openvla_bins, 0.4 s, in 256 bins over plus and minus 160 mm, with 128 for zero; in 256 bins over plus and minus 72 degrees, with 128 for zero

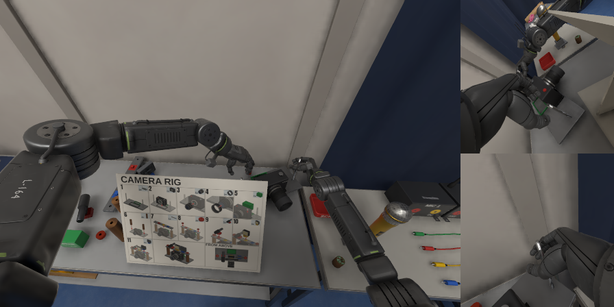R 260 42 758, -59 -2 80, 68 -54 49, 16, tips 13 22 104, 20 50 106, 5 51 105, -8 34 55, -18 33 50. L 33 63 635, 3 71 71, -99 11 -7, 39, tips 13 -13 104, 18 -65 105, 3 -65 105, -11 -66 102, -23 -68 92. Base. Camera 1465, 0 -72 -70

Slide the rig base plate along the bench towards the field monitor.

127 128 129 128 128 128 6 127 132 128 128 124 128 128 123 128 128 128 128 128 128 128 129 128 127 133 139 141 124 128 128 128 128 128 128 128 128 128 128 128 128 128 128 128 128 128 128
